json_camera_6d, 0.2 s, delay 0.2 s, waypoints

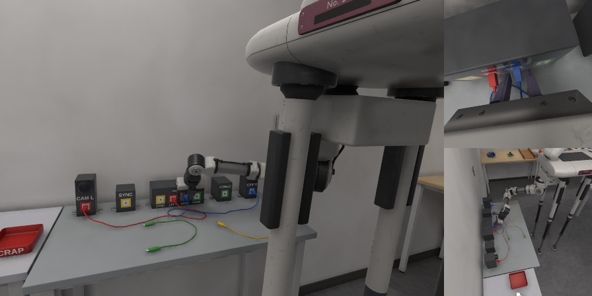R -156 217 1072, -27 69 67, 93 -1 38, 29. Base. Camera 468, 6 -98 -18
{"arm": {"position": [-0.156, 0.217, 1.072], "rotation": [-0.266, -0.724, 0.637, 0.927, -0.009, 0.376], "gripper": 0.029}, "base": [0.000, 0.000, 0.000]}

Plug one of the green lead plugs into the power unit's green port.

{"arm": {"position": [-0.156, 0.214, 1.069], "rotation": [-0.278, -0.714, 0.643, 0.924, -0.016, 0.381], "gripper": 0.029}, "base": [0.001, 0.000, 0.000]}
